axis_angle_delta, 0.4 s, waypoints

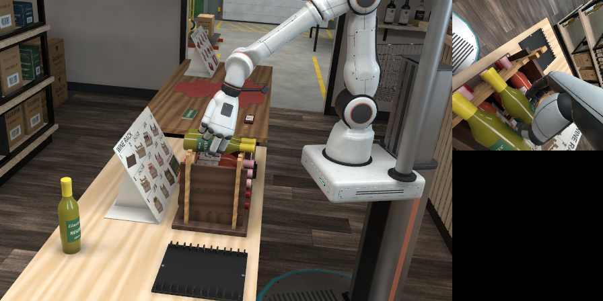R 517 -82 255, 22 -54 -81, 23 84 -50, 51, tips 22 31 176, 33 103 178, 9 103 178, -15 61 80, -31 59 72. Base. Camera 796 1380 897, -20 -89 -41, -98 19 6

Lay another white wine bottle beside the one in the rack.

position: -0.1 0.1 -1.0; rotation: 0.02 -1.00 0.04 0.1; gripper: 3.6; thumb: 0.0 4.0 -1.2; index: -0.1 -2.2 -0.5; middle: -0.1 -2.1 -0.7; ring: 0.0 0.0 0.0; little: 0.1 0.0 0.0
